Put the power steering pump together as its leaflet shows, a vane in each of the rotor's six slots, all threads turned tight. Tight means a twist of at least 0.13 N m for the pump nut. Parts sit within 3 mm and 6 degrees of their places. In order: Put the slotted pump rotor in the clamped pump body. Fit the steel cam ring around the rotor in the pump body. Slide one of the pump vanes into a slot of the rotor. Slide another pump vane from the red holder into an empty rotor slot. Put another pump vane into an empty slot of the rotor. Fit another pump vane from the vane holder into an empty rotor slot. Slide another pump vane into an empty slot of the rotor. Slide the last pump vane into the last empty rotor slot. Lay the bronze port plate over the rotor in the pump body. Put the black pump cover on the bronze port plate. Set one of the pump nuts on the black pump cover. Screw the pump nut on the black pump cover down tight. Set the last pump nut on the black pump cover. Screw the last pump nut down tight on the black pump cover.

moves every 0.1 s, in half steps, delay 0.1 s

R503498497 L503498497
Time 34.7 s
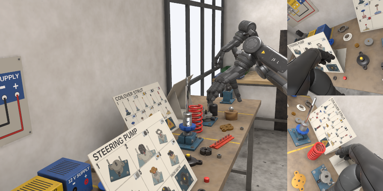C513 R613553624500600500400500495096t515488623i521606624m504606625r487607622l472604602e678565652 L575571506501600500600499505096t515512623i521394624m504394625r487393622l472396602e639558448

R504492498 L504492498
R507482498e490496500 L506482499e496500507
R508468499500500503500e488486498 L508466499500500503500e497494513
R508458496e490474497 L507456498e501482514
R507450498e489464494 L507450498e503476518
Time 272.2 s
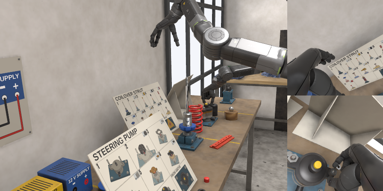C513 R595617663500600500424500566012t514527625i515566625m507542573r490540565l479539559e692558648 L526519579500600500588500453096t515512623i521394624m504394625r487393622l472396602e567517507

R504478495t501499500i500501500m500501501
R512458492t501493500i500507500e512478505
R526444485t501492500i500508500
R544430474t500494500
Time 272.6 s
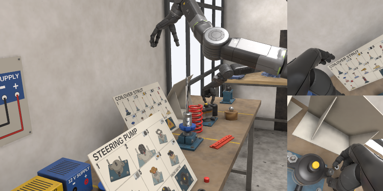C513 R596613662500600500424500566018t515524625i515570625m507543574r490540566l479539560e693556648 L526519579500600500588500453096t515512623i521394624m504394625r487393622l472396602e567517507

R563424464
R574420457
R581420455498500499500
R574428457
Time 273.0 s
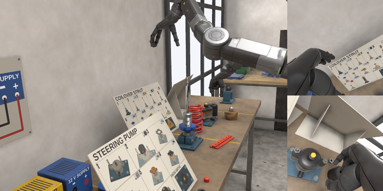C513 R610597655500600501425499566024t515520625i515574625m507544574r490540566l479539560e708547648 L526519579500600500588500453096t515512623i521394624m504394625r487393622l472396602e567517507

R563442461
R543462473
R523480485
hold
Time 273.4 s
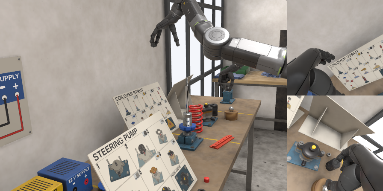C513 R619589650500600500425500566024t515520625i515574625m507544574r490540566l479539560e716543646 L526519579500600500588500453096t515512623i521394624m504394625r487393622l472396602e567517507

hold
hold
R500498497
hold
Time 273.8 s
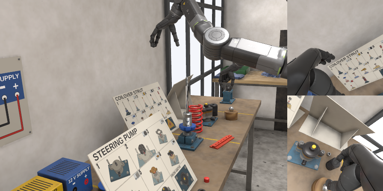C513 R619589650500600500425500566024t515520625i515574625m507544574r490540566l479539560e716542646 L526519579500600500588500453096t515512623i521394624m504394625r487393622l472396602e567517507

hold
hold
hold
hold
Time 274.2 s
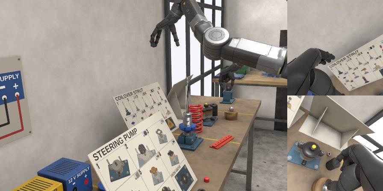C513 R619589650500600500425500566024t515520625i515574625m507544574r490540566l479539560e716542646 L526519579500600500588500453096t515512623i521394624m504394625r487393622l472396602e567517507

hold
hold
